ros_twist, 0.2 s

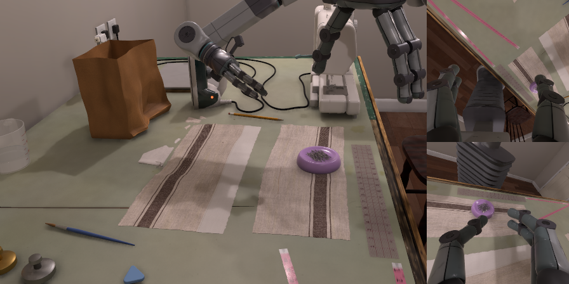R 372 -536 189, -30 83 -47, 76 51 40, 34, tips 0 -26 145, 12 24 146, -12 24 146. L 558 -81 376, 0 0 -100, 0 -100 0, 126, tips 0 75 145, 12 -74 147, -12 -74 147. Camera 1016 283 564, -47 -76 -44, -83 55 -6

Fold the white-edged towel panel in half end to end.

right_twist: {linear: {x: 0.047, y: -0.146, z: 0.006}, angular: {x: -0.10, y: 0.07, z: -0.59}}
right_gripper: {position: 0.034}
right_thumb: {thumb_x: 0.000, thumb_y: 0.000, thumb_z: 0.000}
right_index: {index_x: 0.000, index_y: 0.000, index_z: 0.000}
right_middle: {middle_x: 0.000, middle_y: 0.000, middle_z: 0.000}
left_twist: {linear: {x: 0.000, y: -0.001, z: 0.000}, angular: {x: 0.00, y: 0.00, z: 0.00}}
left_gripper: {position: 0.126}
left_thumb: {thumb_x: 0.000, thumb_y: 0.000, thumb_z: 0.000}
left_index: {index_x: 0.000, index_y: 0.000, index_z: 0.000}
left_middle: {middle_x: 0.000, middle_y: 0.000, middle_z: 0.000}
